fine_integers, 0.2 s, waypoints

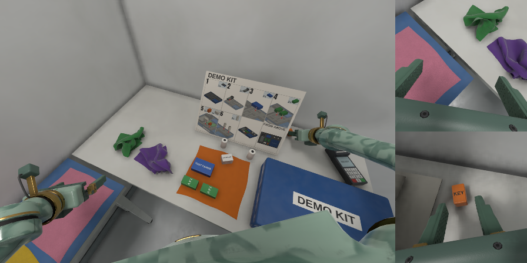R 475 -581 48, 66 -11 -74, -15 -99 1, 42. L 353 298 178, 67 1 -74, -1 -100 -2, 110. Base. Head -12 52. Camera 115 -15 648, 61 -12 -78, -20 -98 0
47491,-58069,4790,28640,-2145,11013,4165,35325,29801,17840,-29221,172,-11204,11000,0,0,0,-2011,9001

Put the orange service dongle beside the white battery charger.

48961,-58369,3290,28708,-2217,10971,4165,35325,29783,17897,-29188,162,-11333,11000,-1,-1,3,-1936,8998
